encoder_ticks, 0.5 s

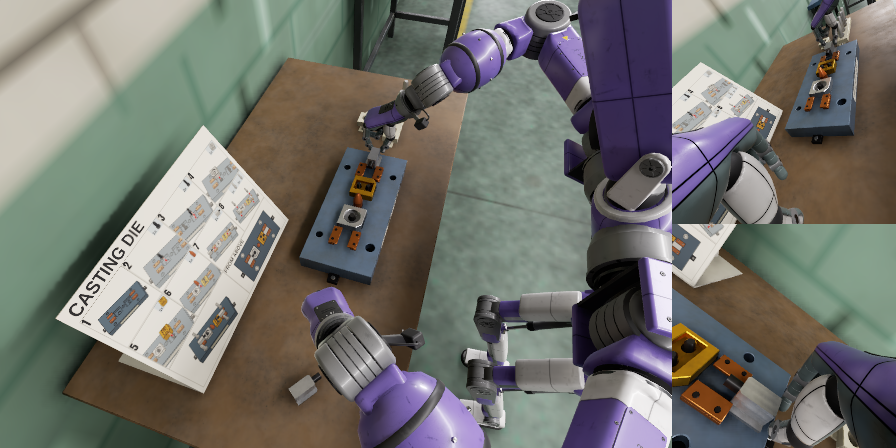R joints 141 62 -114 115 62 -59 61, 548 -240 65, 0 -1 -100, 100 2 0, 4, tips 15 33 125, 15 62 126, 6 43 74, -10 40 66. L joints 126 76 -79 107 107 -69 -19, 492 281 152, 0 0 -100, -65 76 0, 21, tips 15 -22 124, 15 -72 125, 6 -44 74, -10 -40 66. Torso joints 351. Base. Camera 409 494 792, 19 -54 -82, -95 -31 -2
3648,2758,756,3361,2757,1374,2744,4,15,33,125,15,62,126,6,43,74,-10,40,66,3477,2916,1148,3261,3264,1268,1827,21,15,-22,124,15,-72,125,6,-44,74,-10,-40,66,351,0,0,2048

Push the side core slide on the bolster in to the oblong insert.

3639,2712,765,3371,2742,1351,2801,0,16,49,121,18,46,122,6,43,71,-10,40,63,3476,2916,1148,3261,3263,1269,1826,21,15,-22,124,15,-72,125,6,-44,74,-10,-40,66,353,0,0,2048
